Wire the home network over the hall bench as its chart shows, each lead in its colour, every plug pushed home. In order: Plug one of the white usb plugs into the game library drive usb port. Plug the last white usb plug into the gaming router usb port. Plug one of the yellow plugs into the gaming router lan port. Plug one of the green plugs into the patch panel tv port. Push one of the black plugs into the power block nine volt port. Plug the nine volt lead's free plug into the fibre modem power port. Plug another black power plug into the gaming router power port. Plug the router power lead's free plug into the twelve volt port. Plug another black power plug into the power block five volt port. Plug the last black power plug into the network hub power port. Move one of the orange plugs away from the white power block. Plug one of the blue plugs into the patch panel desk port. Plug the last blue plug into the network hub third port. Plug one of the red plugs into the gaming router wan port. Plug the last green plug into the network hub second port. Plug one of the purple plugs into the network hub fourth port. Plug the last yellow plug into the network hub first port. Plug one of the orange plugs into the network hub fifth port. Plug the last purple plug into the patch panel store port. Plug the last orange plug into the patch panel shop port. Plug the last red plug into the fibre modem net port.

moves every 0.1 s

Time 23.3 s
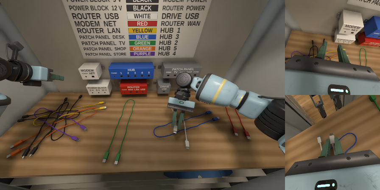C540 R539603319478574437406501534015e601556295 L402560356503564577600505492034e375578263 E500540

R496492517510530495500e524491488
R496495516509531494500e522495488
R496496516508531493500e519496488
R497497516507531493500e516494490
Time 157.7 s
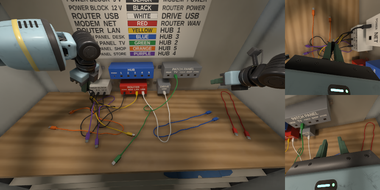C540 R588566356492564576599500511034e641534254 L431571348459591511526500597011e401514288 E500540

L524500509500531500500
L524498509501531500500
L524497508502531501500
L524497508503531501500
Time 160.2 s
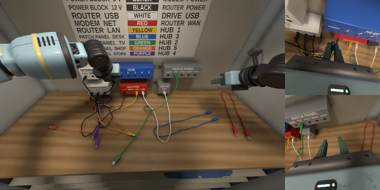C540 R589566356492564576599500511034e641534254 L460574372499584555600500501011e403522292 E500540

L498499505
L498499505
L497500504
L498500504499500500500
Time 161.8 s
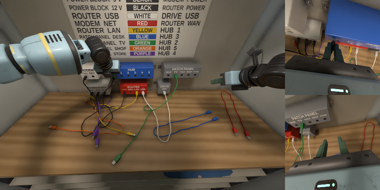C540 R589565356492564576599500511034e641534254 L458574380499585553600500501011e407524295 E500540

L500500511502500499500
L500500511
L500500511
L500501502500500500500
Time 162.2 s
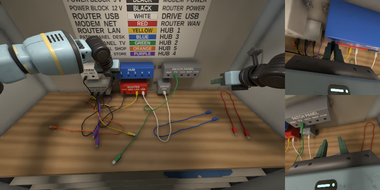C540 R589565356492564576599500511034e641534255 L458574381500585552600500501011e408525296 E500540

L500501502502500500500
hold
hold
hold
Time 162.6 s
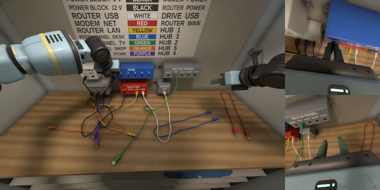C540 R589566356492564576599500511034e641534254 L458574380499585553600500501011e407525295 E500540

hold
hold
L500500501500500500500
hold
hold
hold
L500500500
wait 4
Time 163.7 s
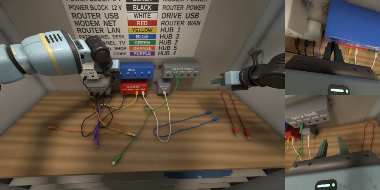C540 R589566356492564576599500511034e641534254 L458574380499585553600500501011e407525295 E500540

L500500500500500500512
hold
hold
hold
L500497497
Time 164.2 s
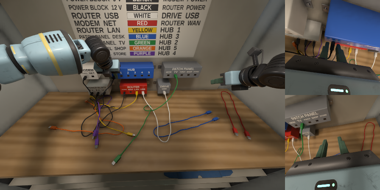C540 R589566356492564576599500511034e641534254 L458574380499585553600500501023e407525295 E500540

L500489491501500500500
L498480482502500500500
L494475471
L485478463502500500500
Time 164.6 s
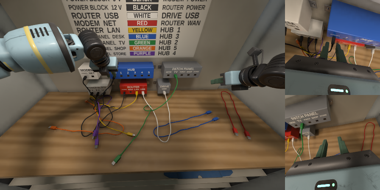C540 R589566356492564576599500511034e641534254 L457567373499584555600500501023e401521291 E500540

L472488460504500500500e458493471
L460500463505500500500e452500465
L452509472504500500500e453510464
L447514481503500500504e457516464
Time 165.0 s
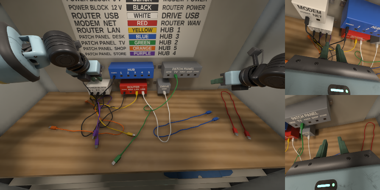C540 R589565356492564576599500511034e641534254 L442565357500580560600500501023e383521277 E500540

L445518488502500500500e462518464
L445520492502500501504
L446525494502499501500
L454529497502498500503
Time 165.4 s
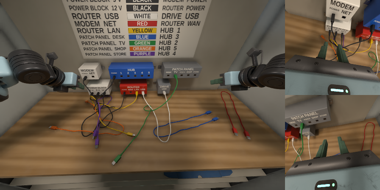C540 R589566356492564576599500511034e641534254 L419574353499578563600500501030e368530262 E500540

L469534502501497500500
L483536506501496500500
L493534508500496500500e502507506
L497528507500496500503
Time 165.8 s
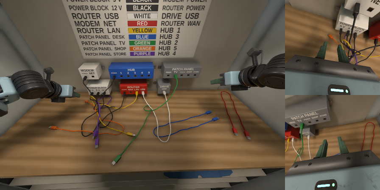C540 R589566356492564576599500511034e641534254 L410589354496577564600499506033e366536259 E500540

L498520506500497500500
L499514503500498500500
hold
hold
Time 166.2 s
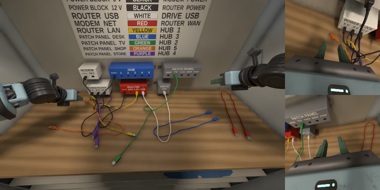C540 R589566356492564576599500511034e641534254 L409595356494577564600500510036e367538262 E500540

hold
hold
hold
L500508506499497500500
L501516512497494500500
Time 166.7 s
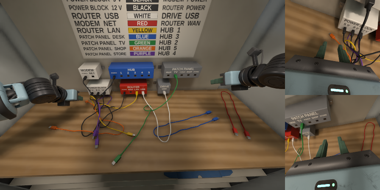C540 R589566356492564576599500511034e641534254 L409595356494577564599500510036e368538263 E500540

L502521515496493500500
L502521516496492499500
L501520515496493499500e516502521
L500518514497495499500
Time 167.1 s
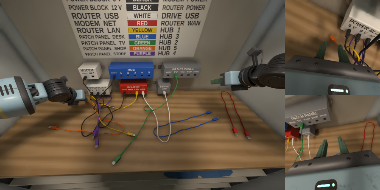C540 R589566356492564576599500511034e641534254 L409605363487581557598500522036e374539272 E500540

L499516513498497500500
L498515511499498500500
L498512510
L498510508
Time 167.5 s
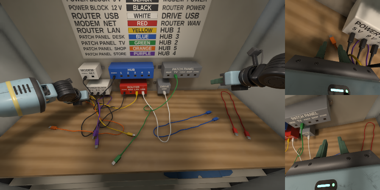C540 R589566356492564576599500511034e641534254 L408611369485582555597500525036e378542277 E500540

L498507506
L499505504
hold
L500501501
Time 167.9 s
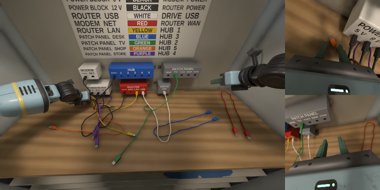C540 R588566356492564576599500511034e641534254 L408613370485582555597500525036e379543278 E500540

hold
hold
hold
L500500502500499500500
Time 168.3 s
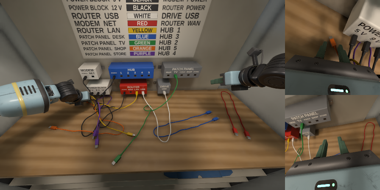C540 R589566356492564576599500511034e641534254 L408614371485582555597500525036e379543278 E500540

L499502504500498500500
L499503505500497500500
L499503505
L500502505500498500500
